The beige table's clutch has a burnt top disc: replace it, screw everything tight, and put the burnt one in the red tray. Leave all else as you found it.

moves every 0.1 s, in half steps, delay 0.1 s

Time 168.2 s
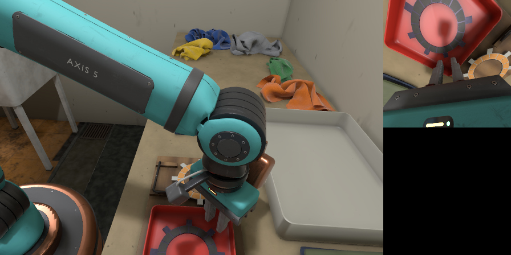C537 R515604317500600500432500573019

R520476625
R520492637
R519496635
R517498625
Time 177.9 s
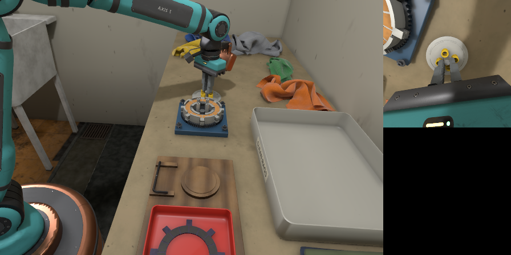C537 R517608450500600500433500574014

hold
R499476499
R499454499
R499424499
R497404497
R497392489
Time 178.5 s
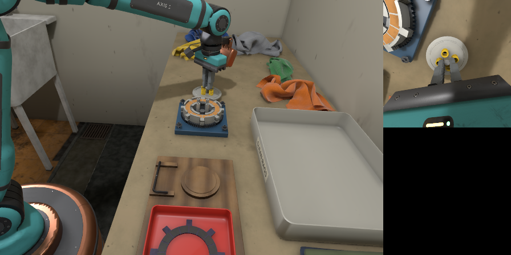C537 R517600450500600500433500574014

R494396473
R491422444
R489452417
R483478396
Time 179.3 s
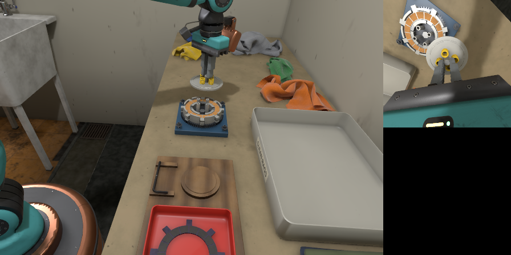C537 R514583429500600500433500574014

R484506407
R489518434
R492524461
R496520483
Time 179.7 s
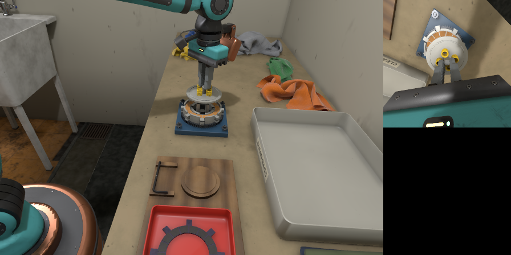C537 R512585413500600501433500574014

hold
hold
hold
R497498500
R497500500
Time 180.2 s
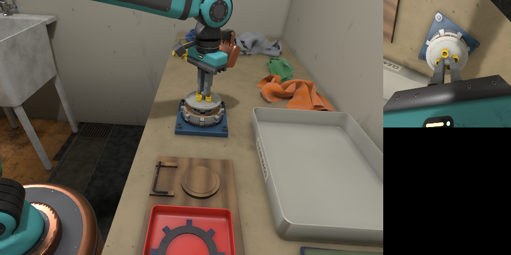C537 R512588411500600500433500574014

R497504500
R500506500
R500508500
R499510499
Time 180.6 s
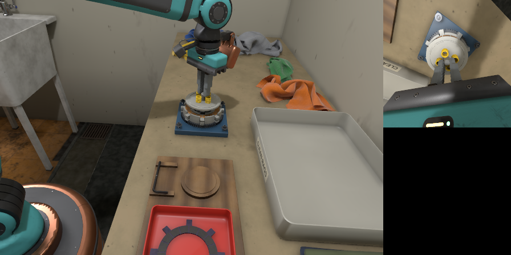C537 R512589411500600500433500574014

R497510500
R497510500
R497510500
R499512499
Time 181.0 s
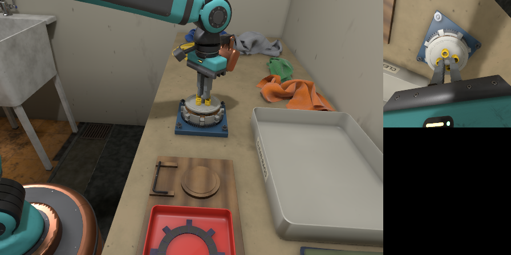C537 R511591411500600500433500574014

R499512499
R499510499
R499508499
R499506499
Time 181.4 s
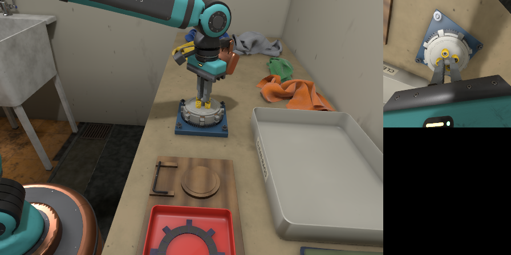C537 R512594411500600500433500574014

R499506499500498500510
R497502500500498500507
hold
hold
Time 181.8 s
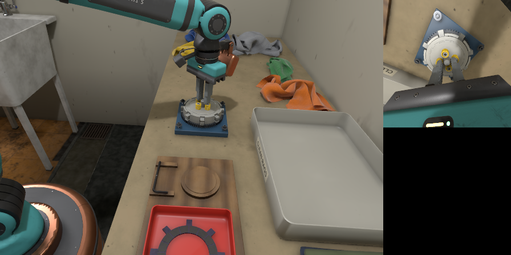C537 R512595411500600500432500574021

hold
hold
R490476491500518500495
R475456477500538500500
R443456447500572500500
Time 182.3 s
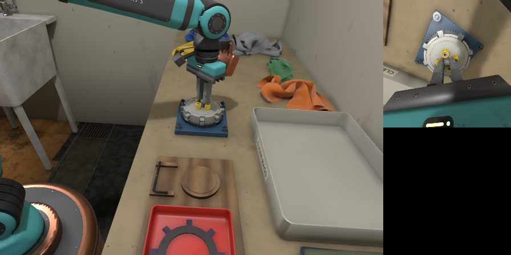C537 R511593411500600500436500577016

R416478425500598500500
R410512418500610500500
R421538430500608500500
R451558456498586500500
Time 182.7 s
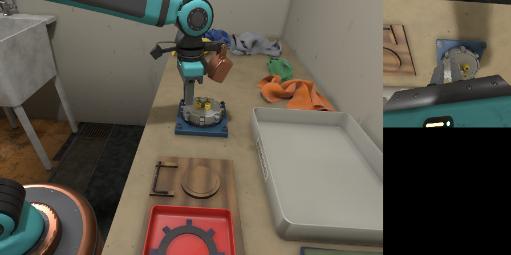C537 R498591399500600501485499599016

R476560478498562500500
R492542494498534500500
R498520500
R498504500500504500500
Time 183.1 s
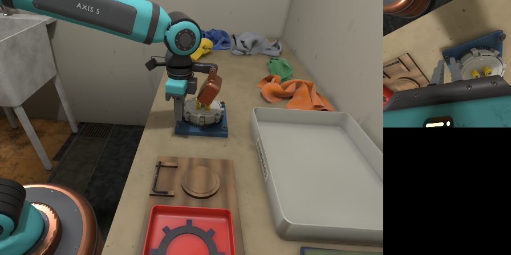C537 R494600395500600500520500598016

hold
hold
R498512498
R498524498
R498530498
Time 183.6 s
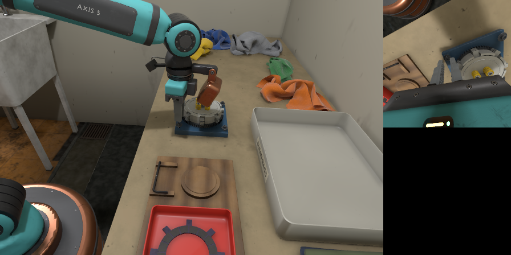C537 R494601395500600500521500598016

R498526500
hold
R498506500
hold
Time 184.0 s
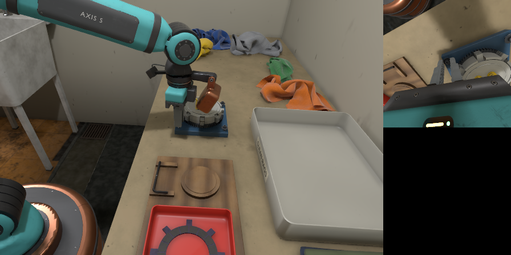C537 R494605395500600500521500598016

R498498500500500500484
hold
hold
hold
